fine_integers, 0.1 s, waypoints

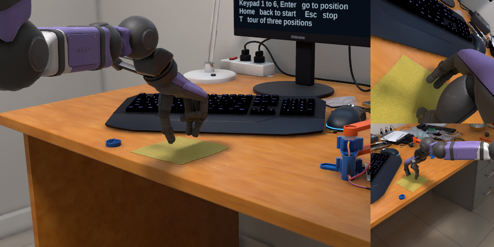R 498 173 37, 1 0 -100, 100 3 1, 42, tips 15 19 122, 24 76 123, 6 76 123, -9 31 78, -19 32 70. Camera -297 -702 368, 65 71 -26, 73 -68 -3
49767,17253,3684,21871,22493,138,4206,1473,1911,12205,2355,7621,12278,603,7614,12267,-886,3111,7821,-1868,3229,7043

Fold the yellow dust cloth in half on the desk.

49342,17361,2872,21873,22493,132,4185,1477,1877,12210,2344,7666,12278,600,7635,12272,-897,3094,7710,-1761,3210,7015
